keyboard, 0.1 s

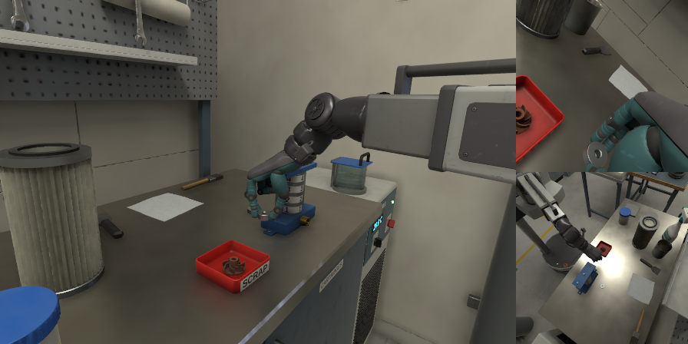R 22 241 572, 0 100 0, -89 0 45, 20, tips 15 29 122, 24 65 123, 6 64 122, -9 30 72, -17 31 63. Base. Camera 319, 1 26 96, 100 -4 0

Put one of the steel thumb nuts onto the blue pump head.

> d4 r22 w7 q2 x15 ring 0 0 -1
